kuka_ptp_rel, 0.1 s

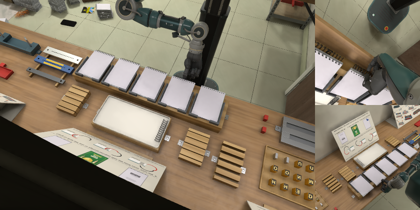R joints 35 33 -93 123 3 -86 -86, 367 -12 49, 92 4 -39, -39 7 -92, 2, tips 17 34 106, 18 58 108, 7 43 69, -10 41 61, -21 40 55. Torso joints 787. Base. Camera 935 83 817, -46 -18 -87, -38 93 1

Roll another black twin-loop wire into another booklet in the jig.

GRIP(0.0)
SET_thumb({thumb_x 0.8, thumb_y 0.1, thumb_z 1.0})
SET_middle({middle_x 0.1, middle_y 1.0, middle_z -0.9})
SET_little({little_x -0.3, little_y 0.0, little_z -0.9})
